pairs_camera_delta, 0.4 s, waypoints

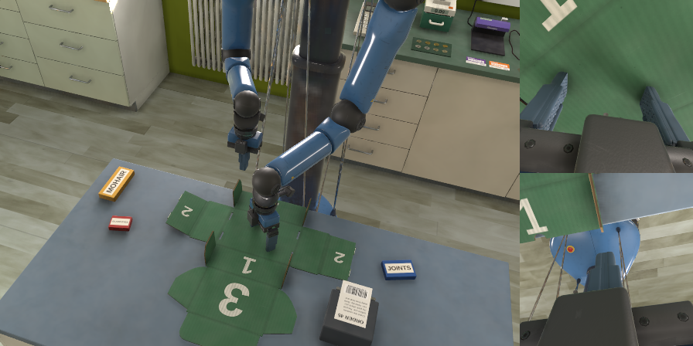R -50 -26 1487, -6 75 66, -95 -25 20, 0. L 8 180 1401, -4 71 71, -45 -64 62, 89. Base. Camera 1133, 4 -71 -71

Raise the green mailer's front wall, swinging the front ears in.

R: position x=-5 y=+41 z=+23 rotation rx=+0.2 ry=+0.1 rz=-0.2 grip=+1 | L: position x=+0 y=+9 z=+11 rotation rx=+0.0 ry=+0.1 rz=+0.0 grip=+1 | base forward=+0 left=+0 turn_left=+0.0
